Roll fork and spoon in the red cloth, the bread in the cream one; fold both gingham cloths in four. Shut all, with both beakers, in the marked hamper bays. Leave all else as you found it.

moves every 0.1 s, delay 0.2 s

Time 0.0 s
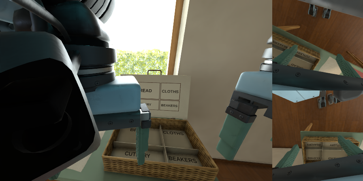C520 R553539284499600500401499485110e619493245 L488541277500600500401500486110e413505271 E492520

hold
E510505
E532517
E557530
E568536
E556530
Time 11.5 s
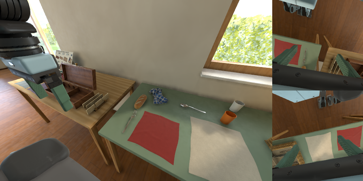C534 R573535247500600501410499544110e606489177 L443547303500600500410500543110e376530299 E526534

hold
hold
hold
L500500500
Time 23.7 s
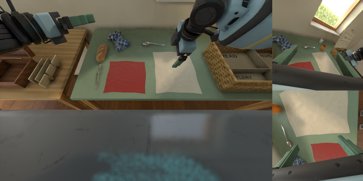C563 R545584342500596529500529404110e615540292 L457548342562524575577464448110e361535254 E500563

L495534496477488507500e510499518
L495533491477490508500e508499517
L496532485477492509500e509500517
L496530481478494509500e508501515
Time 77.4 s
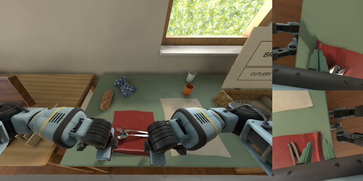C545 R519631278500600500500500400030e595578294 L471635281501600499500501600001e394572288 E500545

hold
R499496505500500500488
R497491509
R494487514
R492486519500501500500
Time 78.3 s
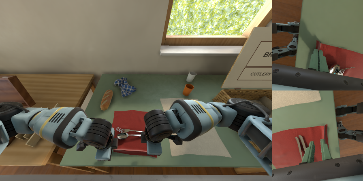C545 R515626286499600500499500400018e593575296 L471635281501600499500501600001e394572288 E500545

R483500523500503504500
R483501523500502504500
R483504521501502504500
R484507518501502503500
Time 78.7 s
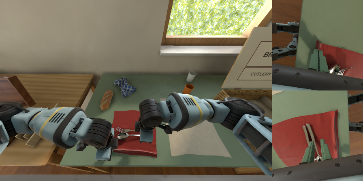C545 R508626296493600500495499400018e589575297 L471635281501600499500501600001e394572288 E500545

R488510513500501502500
R492511507
R496508503
hold
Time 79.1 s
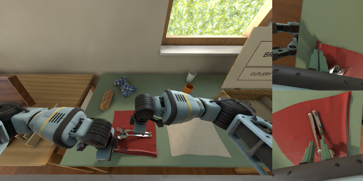C545 R501628304489599500493499400018e585577298 L471635281501600499500501600001e394572288 E500545

hold
hold
R500501500e500497502
R500502500
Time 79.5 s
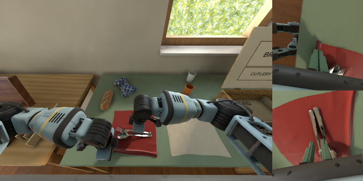C545 R500630304488599500493499400018e584578298 L471634281501600499500501600001e394572288 E500545

R500503499
R499504499 L500499500
R499506500
R499506500
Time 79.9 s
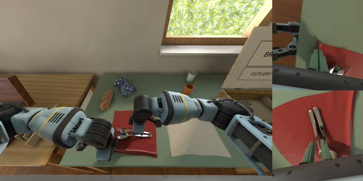C545 R500631304488599500493499400018e584577298 L471634281501600499500501600001e394572288 E500545

R500506500
R500505500
R500505500
R500500500
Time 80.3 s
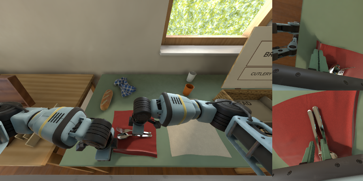C545 R500633304488599500493499400018e584579297 L471634281501600499500501600001e394572288 E500545

hold
hold
hold
hold
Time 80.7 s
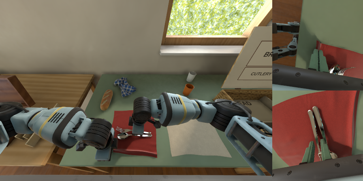C545 R500633304488599500493499400018e584579297 L471634281501600499500501600001e394572288 E500545

hold
R500500500500500500482
hold
hold
hold
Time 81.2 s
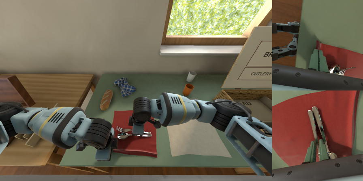C545 R500633304488599500493499400002e584579297 L471634281501600499500501600001e394572288 E500545

hold
hold
R500498500
R500496500
R500493500501501500500
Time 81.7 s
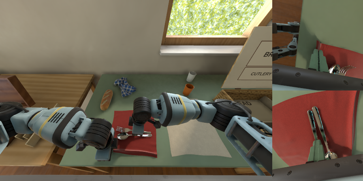C545 R500633304488599500493499400000e584579297 L471634281501600499500501600001e394572288 E500545

R500492500501500500500
R499494498500497500500
R499498495500494500500
R500500494500493500500
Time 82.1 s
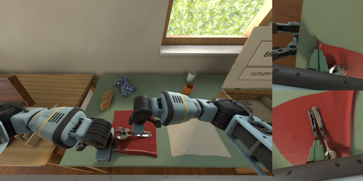C545 R500630304488599501493500400000e584577298 L471634281501600499500501600001e394572288 E500545

R500500494500493500500
R500500494500493500500
R500500494500493500500
R500500495500494500500
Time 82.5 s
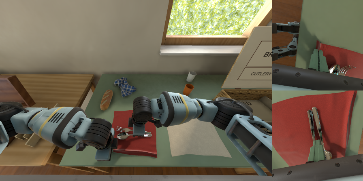C545 R499630301488599500503500400000e584577298 L471634281501600499500501600001e394572288 E500545

R500500497499496500500
R500500498
R500500499500499500500
hold
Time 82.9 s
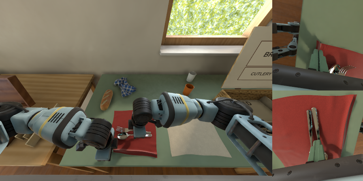C545 R499630300488599498511499401000e584577298 L471634281501600499500501600001e394572288 E500545

hold
R500500502500502500517
R499500504500503500500
R499501505500505500500
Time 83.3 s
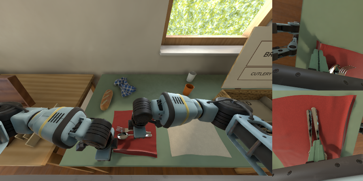C545 R499630299488599498511500401000e584577298 L471634281501600499500501600001e394572288 E500545

R499501506500506500500
R499500506500506500500
R499500506500506500500
R499500507500506500500
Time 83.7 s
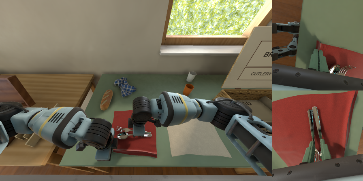C545 R499630302488599499504500400017e583577298 L471634281501600499500501600001e394572288 E500545

R498500507500506500500
R499500505500505500500
R499501503500504500500
R500501502
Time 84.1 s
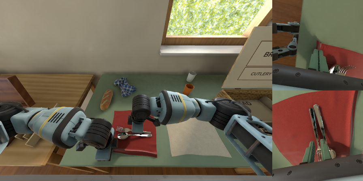C545 R498630305488599500495499400017e583577298 L471634281501600499500501600001e394572288 E500545

hold
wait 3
R500502500
R500504500
R500506500
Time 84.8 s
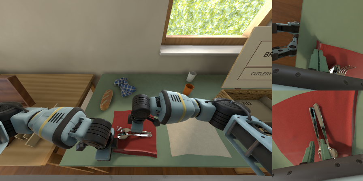C545 R498631305488599500492499400017e582578298 L471634281501600499500501600001e394572288 E500545

R500506500
R499505499500499501500
R499505499
R500505500
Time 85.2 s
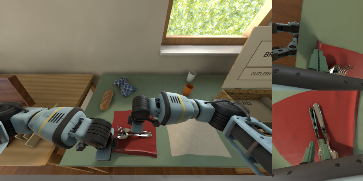C545 R498633305488599500492499400017e582579298 L471634281501600499500501600001e394572288 E500545

R500504500
R500502500
hold
hold
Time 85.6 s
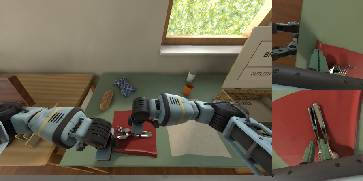C545 R498635305487599500493499400017e583580297 L471634281501600499500501600001e394572288 E500545

R500500500500500500483
hold
hold
hold
hold
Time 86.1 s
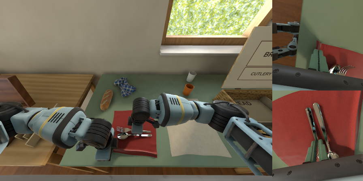C545 R498635305487599500493499400007e583580297 L471634281501600499500501600001e394572288 E500545

hold
R500498500
R500496500
R500493500
R500491500
R501491500499500499500
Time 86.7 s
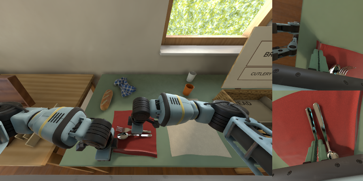C545 R498634305487599500493499400006e583580297 L471634281501600499500501600001e394572288 E500545

R501492500
R500495497500497500500
R499499494500494500500
R500500493500493500500
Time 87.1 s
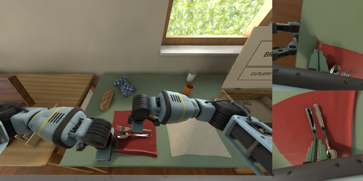C545 R499631305488599499493499400006e582578298 L471634281501600499500501600001e394572288 E500545

R500500493500493500500
R500500493500493500500e501496501
R500500493500493500500
R500500494500495500500
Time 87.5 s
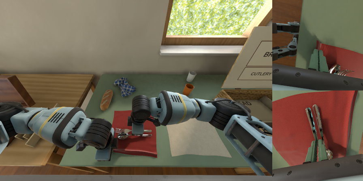C545 R498630302488599499503499400006e583578298 L471634281501600499500501600001e394572288 E500545

R500500496500496500500
R500500498
hold
hold
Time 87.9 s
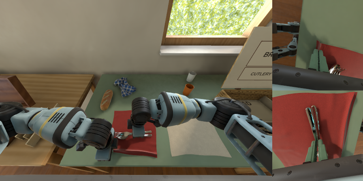C545 R498630300489599498511499401006e583577298 L471634281501600499500501600001e394572288 E500545

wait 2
R500501500
R500503500
R500503500
R500503500
R500503500
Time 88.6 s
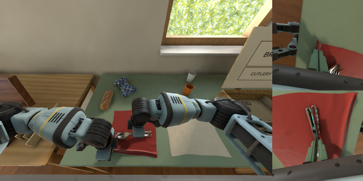C545 R498631300489599498511499401006e582577298 L471634281501600499500501600001e394572288 E500545

R500504499
R500503499
R500503500
R500500500
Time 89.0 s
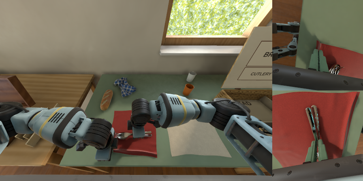C545 R498632300489599498511499401006e582578298 L471634281501600499500501600001e394572288 E500545

hold
hold
hold
hold
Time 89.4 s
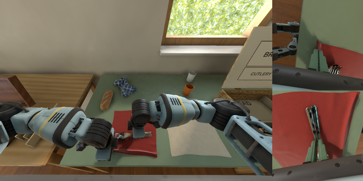C545 R498633300489599498511499401006e582578298 L471634281501600499500501600001e394572288 E500545

hold
R500500500500500500511
hold
hold
hold
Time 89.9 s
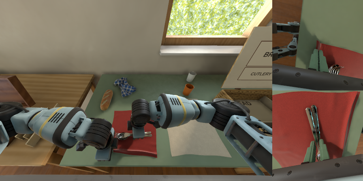C545 R498633300489599498511499401017e582578298 L471634281501600499500501600001e394572288 E500545

hold
hold
hold
hold
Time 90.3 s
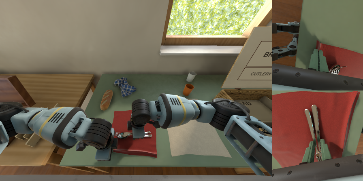C545 R498633300489599498511499401017e582578298 L471634281501600499500501600001e394572288 E500545

hold
R500493500
R501486500500500500512
R504482497
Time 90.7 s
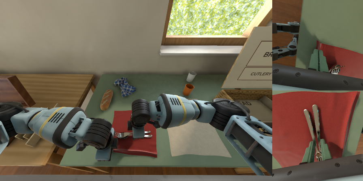C545 R498633300489599498511499401017e582578298 L471634281501600499500501600001e394572288 E500545

R509483492500501499500
R515490486500503497500
R520497481501504496500
R522500478501504496500
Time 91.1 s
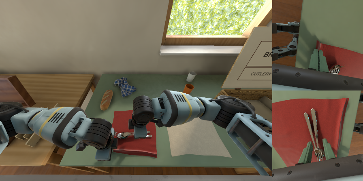C545 R501625297490599498510499401029e584575299 L471634281501600499500501600001e394572288 E500545

R523500478500504496500
R523501478500503496500
R522502479500503496500
R519506480500503497500
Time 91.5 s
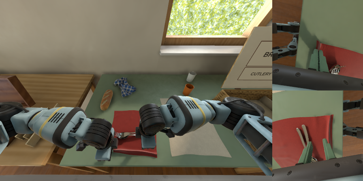C545 R509625289495600499505500400029e590575297 L471634281501600499500501600001e394572288 E500545

R515511482500502498500
R510514486500501498500
R505514490
R502508495
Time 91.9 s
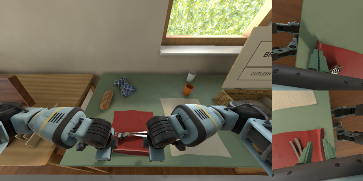C545 R518629280499600500501500400029e595577294 L471634281501600499500501600001e394572288 E500545

hold
hold
hold
R500502500
R500504500
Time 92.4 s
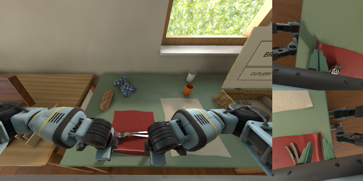C545 R519632278500600500501500400029e596580293 L471634281501600499500501600001e394572288 E500545

R500505500
R500506499
R499507499
R499507499
